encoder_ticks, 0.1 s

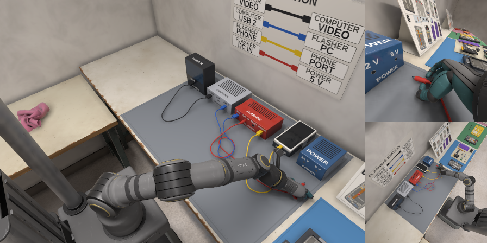R joints 56 51 41 91 -109 37 149, 594 -292 -2, 58 3 -81, 7 -100 1, 11, tips 15 23 90, 14 57 91, 5 37 62. Torso joints 491. Base. Camera 82 -457 796, 35 62 -70, 81 -58 -11
2682,2628,2518,3079,812,2473,3747,11,15,23,90,14,57,91,5,37,62,491,0,0,2048

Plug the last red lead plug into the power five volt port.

2680,2632,2517,3079,811,2473,3749,5,14,27,88,15,51,89,5,37,59,491,0,0,2048
